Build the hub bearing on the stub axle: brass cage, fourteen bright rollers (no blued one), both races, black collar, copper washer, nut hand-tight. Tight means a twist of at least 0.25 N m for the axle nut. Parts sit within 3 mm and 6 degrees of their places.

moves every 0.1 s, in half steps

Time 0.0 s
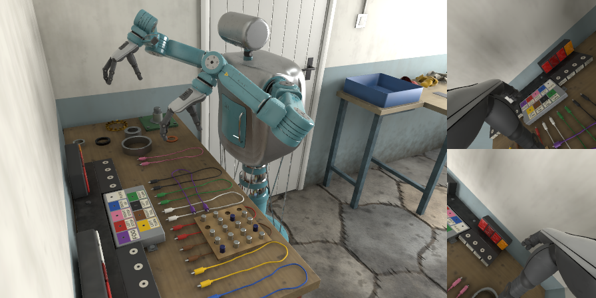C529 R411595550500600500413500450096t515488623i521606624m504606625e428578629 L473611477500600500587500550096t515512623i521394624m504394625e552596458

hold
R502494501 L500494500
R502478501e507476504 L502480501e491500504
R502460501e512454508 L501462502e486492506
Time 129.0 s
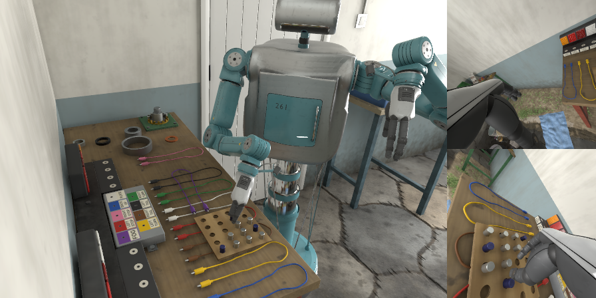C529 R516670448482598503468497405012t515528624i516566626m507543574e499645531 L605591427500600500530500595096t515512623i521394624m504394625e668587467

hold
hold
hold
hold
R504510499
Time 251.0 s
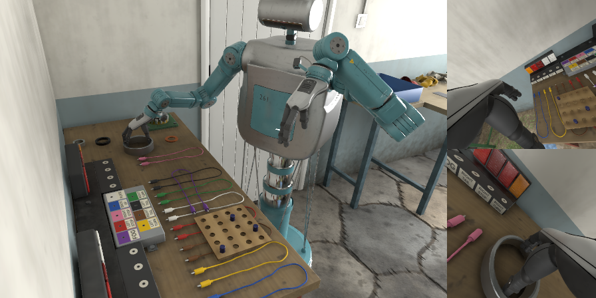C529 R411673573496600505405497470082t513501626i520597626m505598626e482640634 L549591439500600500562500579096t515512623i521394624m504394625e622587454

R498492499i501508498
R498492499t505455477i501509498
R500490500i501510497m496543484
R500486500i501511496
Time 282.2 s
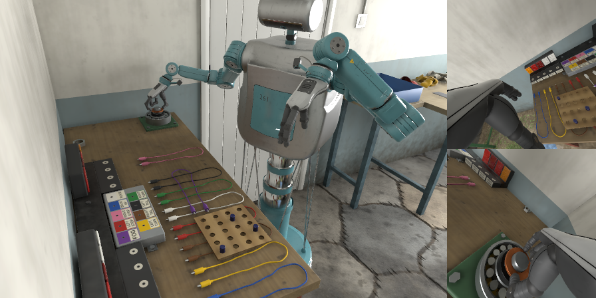C529 R420665645504600495414501449034t515514610i516581610m506545563e508626663 L549591439500600500562500579096t515512623i521394624m504394625e622587454

R500516500
R500508500
hold
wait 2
R500498500501500498500t501514496i502485496
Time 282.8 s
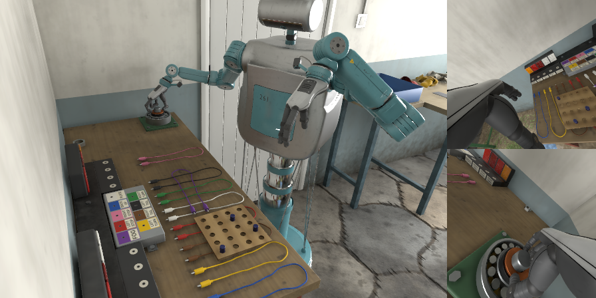C529 R420666645503600495414501449034t515514610i516581610m506545563e508626663 L549591439500600500562500579096t515512623i521394624m504394625e622587454

R500496500t500499500i500499500
R500494500t500499502i500501502
R500492500t500498503i500502503
R500490500t500497505i500504506m500500501
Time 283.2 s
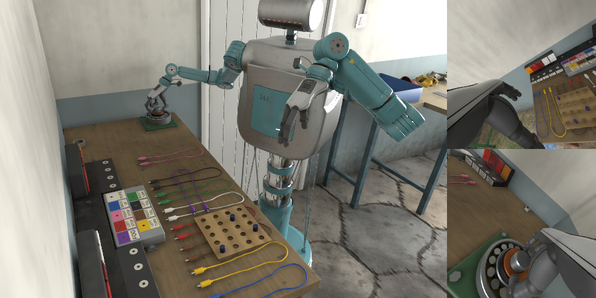C529 R420665645504600495414501449035t515513612i516582612m506545563e507626663 L550591439500600500562500579096t515512623i521394624m504394625e622587454

R500488500m500499505
R500482500t499498503i499501503m500500506
R500472500t499498501m500500506
R500460500t500499500m500500506
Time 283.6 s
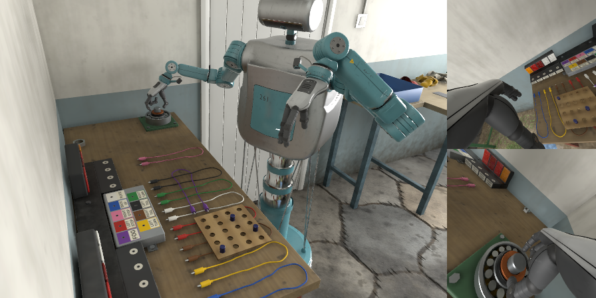C529 R420662645504600496414501449039t515510616i515585617m506544568e507624664 L549591439500600500562500579096t515512623i521394624m504394625e622587454

R500454500t500499500m500499505
R500464500
R500478500
hold
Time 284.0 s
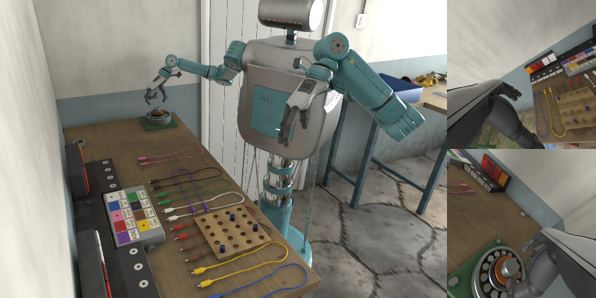C529 R420654645504600495414501449040t515509616i515585617m506543574e506622666 L550591439500600500562500579096t515512623i521394624m504394625e622587454

hold
R500500500
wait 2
Ri500501501m500500501
Rt501495504i501506505m499501512
Rt503488507i503514508m498509532
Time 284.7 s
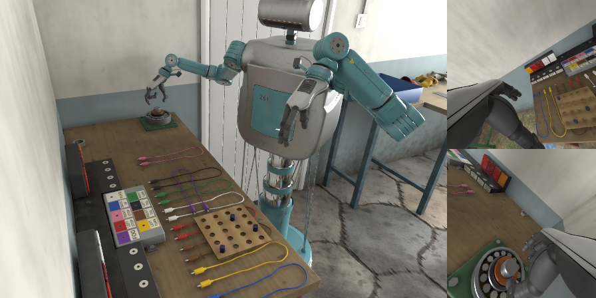C529 R420653645504600495414501449045t516506618i515589620m506543581e506622666 L550591439500600500562500579096t515512623i521394624m504394625e622587454

Rt499483507i505517506m498537547
Rt499485503i505513502m498560538
Rt500492500m500553518
Rt500496499m501527502
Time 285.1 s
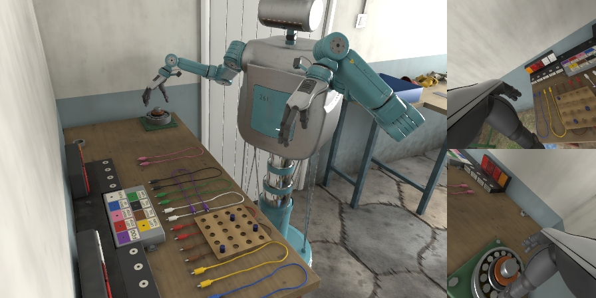C529 R420653645504600495414501449095t515490624i520605624m504596626e506622666 L549591439500600500562500579096t515512623i521394624m504394625e622587454

Ri501501500m500511499
Rm500504500
hold
hold
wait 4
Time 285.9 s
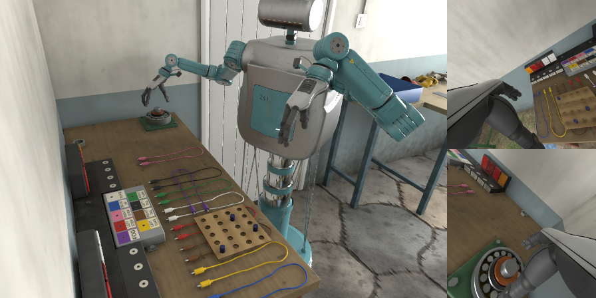C529 R420653645504600495414501449096t515488623i521605625m504606625e506622666 L549591439500600500562500579096t515512623i521394624m504394625e622587454

R501496488
R501492473
R502492447
R504494420
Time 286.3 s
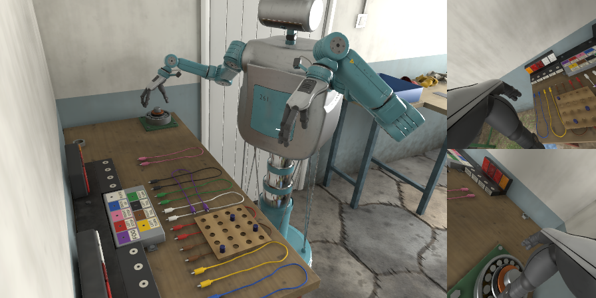C529 R420652637504600496414502449096t515488623i521605625m504606625e505622665 L550591439500600500562500579096t515512623i521394624m504394625e622587454

R505496402
R506498396
R507500392
R507500392
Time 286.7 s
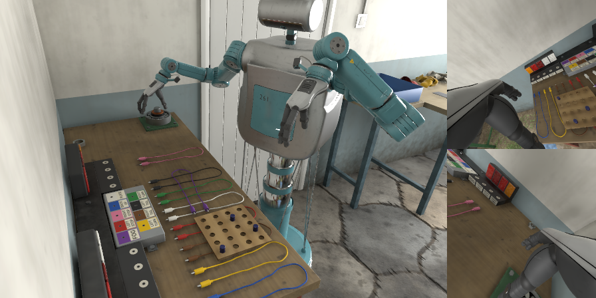C529 R421652615504600496414502449096t515488623i521605625m504606625e501624663 L550591439500600500562500579096t515512623i521394624m504394625e622587454

R505500391
R505502391
R505504391
R507504392
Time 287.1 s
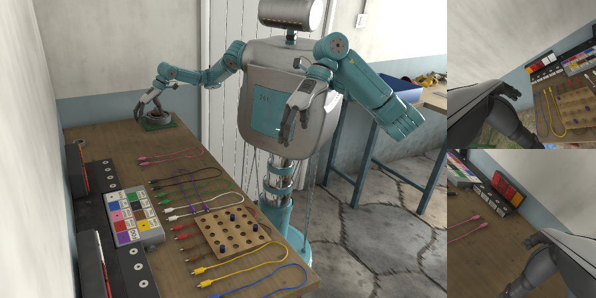C529 R422653591504600496414502449096t515488623i521605625m504606625e490625658 L549591439500600500562500579096t515512623i521394624m504394625e622587454

R507502394
R507502392
R505502391
R505502393
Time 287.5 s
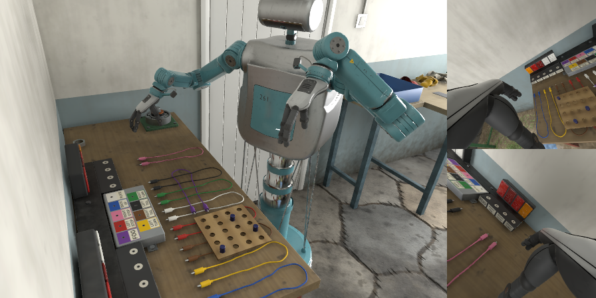C529 R423653568504600496414502449096t515488623i521605625m504606625e474623648 L549591439500600500562500579096t515512623i521394624m504394625e622587454

R505502400
R506502410
R506502433
R504502457
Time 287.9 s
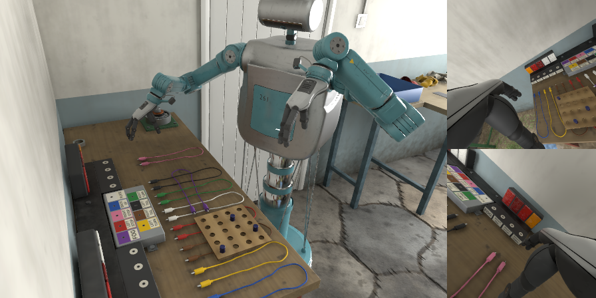C529 R424653552504600496414502449096t515488623i521605625m504606625e464624635 L549591439500600500562500579096t515512623i521394624m504394625e622587454

R502502480
hold
hold
hold
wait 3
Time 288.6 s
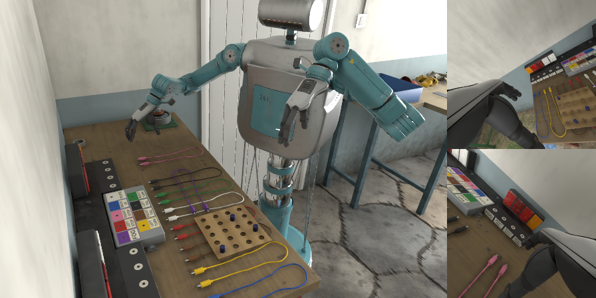C529 R424653550504600496414501449096t515488623i521605625m504606625e463625633 L549591439500600500562500579096t515512623i521394624m504394625e622587454

B499499502
B496491509
B492478519
R499500504 B487465531
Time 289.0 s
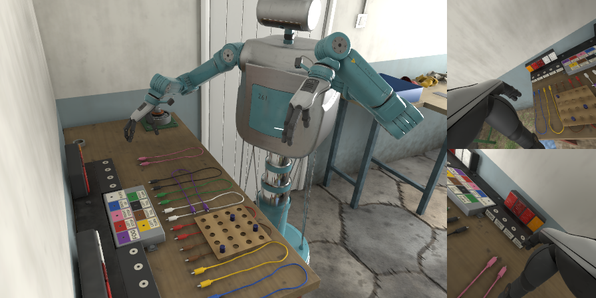C529 R422653550504600496416502446096t515488623i521605625m504606625e460625634 L552591443500600500559500581096t515512623i521394624m504394625e624587459

B484455541
B481448547
B480445550
B481445549
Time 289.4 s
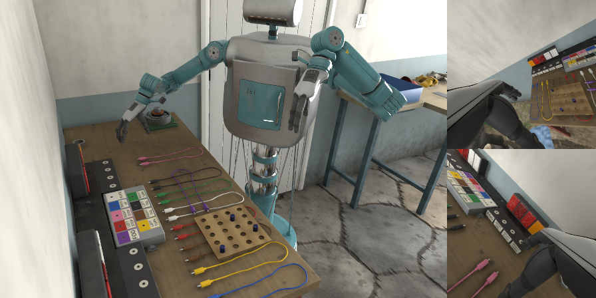C529 R414653549505600497425501434096t515488623i521605625m504606625e440625637 L558591463500600500546500589096t515512623i521394624m504394625e627587487

B483449545
B485458538
B488469529
B493482518
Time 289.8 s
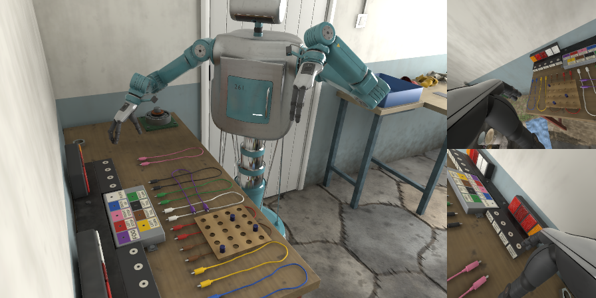C529 R408653547506600497432502426096t515488623i521605625m504606625e422625637 L559591477500600500536500593096t515512623i521394624m504394625e625587511

hold
hold
hold
R500500500
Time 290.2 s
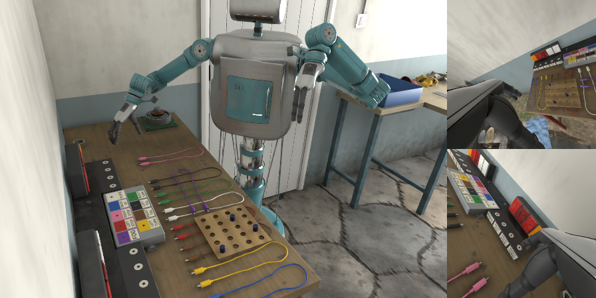C529 R408653546505600497433502426096t515488623i521605625m504606625e421625637 L560591477500600500536500593096t515512623i521394624m504394625e626587512

hold
hold
hold
hold
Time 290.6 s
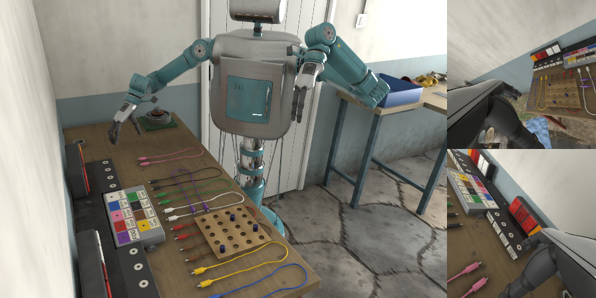C529 R408653547505600497433502426096t515488623i521605625m504606625e421625637 L560591477500600500536500593096t515512623i521394624m504394625e625587512

hold
hold
hold
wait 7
R493498504500504500500t500507501i500497501m500497500
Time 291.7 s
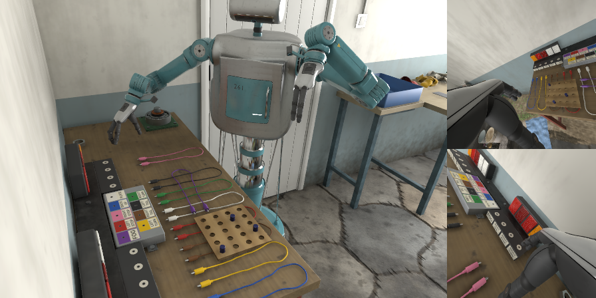C529 R408653547506600497433502426096t515488623i521605625m504606625e421625637 L560591477500600500536500593096t515512623i521394624m504394625e625587513

R481498509500512500500t500513501i500491501m500492500
R467500516502522501500t500516501i500488501m500488500
R452502522502530501500t500513500i500489500m500488500
R443506526502536501500t500506500i500491499m500488500
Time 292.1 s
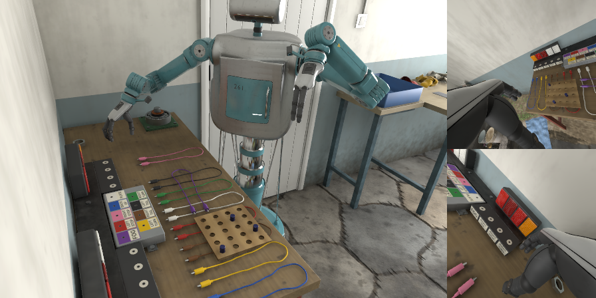C529 R401653550505600497423502437075t515504624i521592626m504595625e421625638 L560591477500600500536500593096t515512623i521394624m504394625e625587513

R438510528502540501500t500506500i500499500m500498500
R438512530502540501500t500519499i500490500m500494500
R438514530502540501500t500502500i500499500m500499500
R438516530501540502500t500509500i500492500m500495500
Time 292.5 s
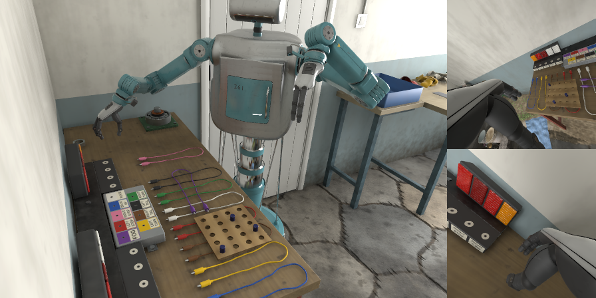C529 R386656557504600497406503465056t515515624i521585626m504588625e421625637 L560591477500600500536500593096t515512623i521394624m504394625e625587513

R438516528501540502500t500491500i500502500m500499500
R438516528502538501500
R438518528504538501500
R438520528503540503500
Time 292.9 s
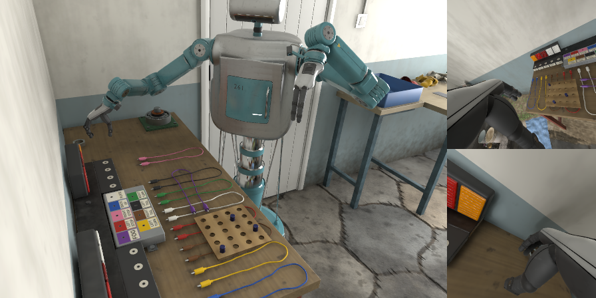C529 R373660563503600498400503493062t515508624i521586626m504586625e421626634 L560591477500600500536500593096t515512623i521394624m504394625e625587513

R440520529501540502500
R439518531502540501500
R438518530502540501500
R438518528502538501500
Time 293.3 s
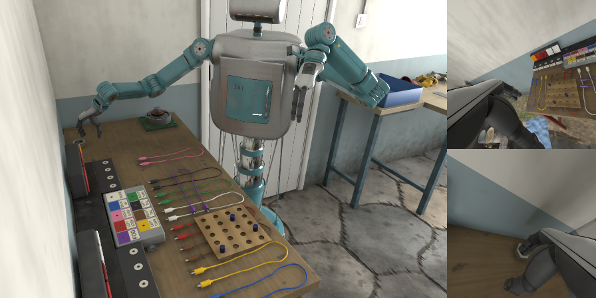C529 R360664570502600498403503523063t515508624i521586626m504586625e421626628 L560591477500600500536500593096t515512623i521394624m504394625e625587513

R438518528501538502500
R438518528503540503500
R438518528503540503500
R445518524502534501500
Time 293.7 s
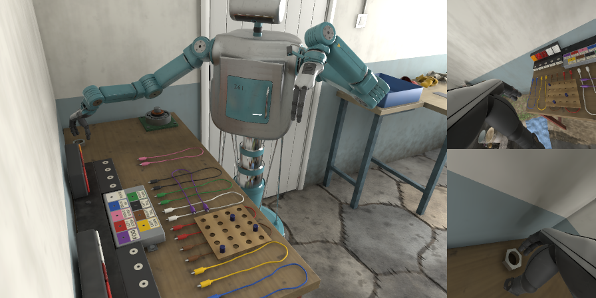C529 R347668576501600499413501550063t515508624i521586626m504586625e419624618 L560591477500600500536500593096t515512623i521394624m504394625e625587513

R455518521502528501500
R469516514501518502500
R486514506501510502500
R495508503
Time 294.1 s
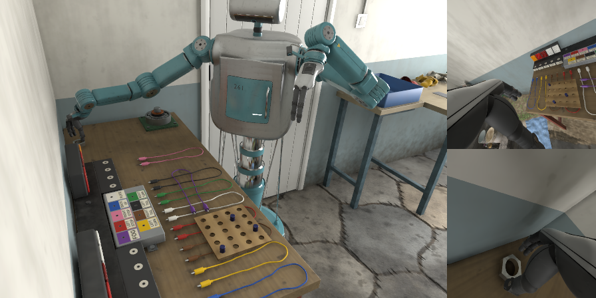C529 R341671579501600500420501560063t515508624i521586626m504586625e418620610 L560591477500600500536500593096t515512623i521394624m504394625e625587513

hold
hold
R500500500
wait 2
R500506500
R500514500
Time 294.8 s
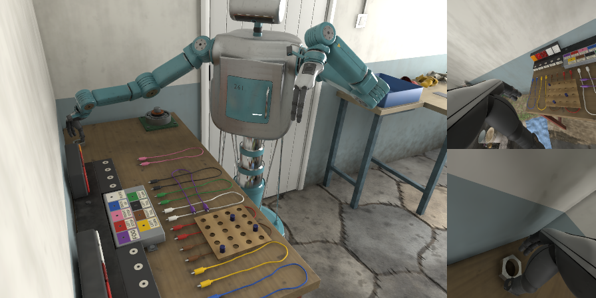C529 R341672579501600500420500560063t515508624i521586626m504586625e418620610 L560591477500600500536500593096t515512623i521394624m504394625e625587513

R500524500
R500530500
R500526500
R500518500
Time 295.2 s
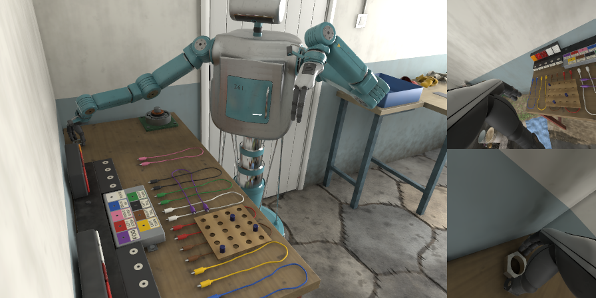C529 R341677579501600500420500560063t515508624i521586626m504586625e419621608 L560591477500600500536500593096t515512623i521394624m504394625e625587513

R500510500
hold
hold
Rt500504501i500499500m500497500
Rt500506501i500497500m500495500
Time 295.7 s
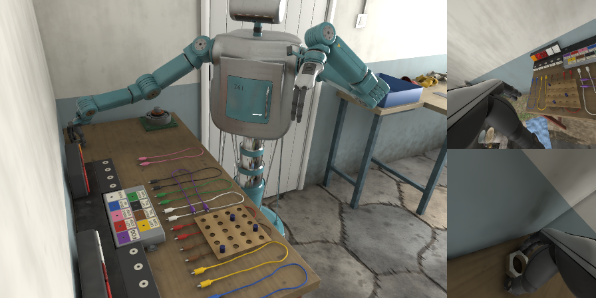C529 R341679579501600500420500560062t515508624i521586626m504586625e419621608 L560591477500600500536500593096t515512623i521394624m504394625e625587513

Rt500506500m500495500
Ri500497500m500495500
Rt500503500i500496500m500495500
Rt500503500i500496500m500495500
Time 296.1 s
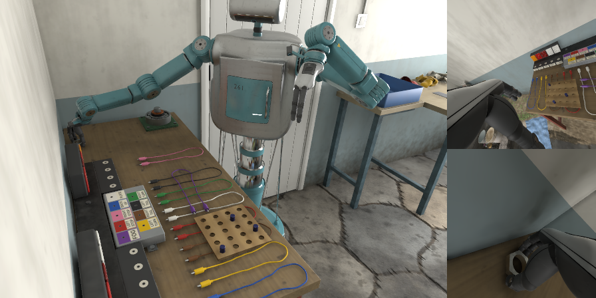C529 R341679579501600500420500560052t515514624i521583626m504580625e419621608 L560591477500600500536500593096t515512623i521394624m504394625e625587513

Rt500504500i500496500m500495500
Rt500499500i500495500m500499500
Ri500495500
Ri500497500
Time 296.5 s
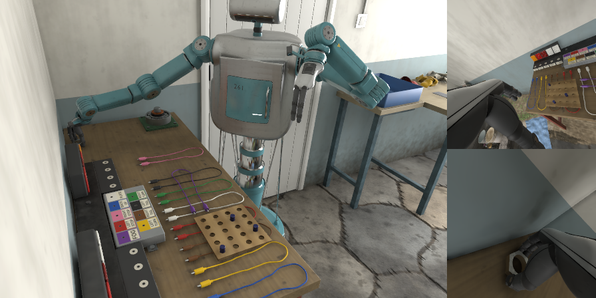C529 R341678579501600500420500560048t515514625i521577626m504578626e419621608 L560591477500600500536500593096t515512623i521394624m504394625e625587513

Rt500511499i500495499m500496499
Rt501522496i500489498m500493498
Rt502529493i499484496m500491497
Rt502527494m500491498
Rt502527494i499482496m500489498
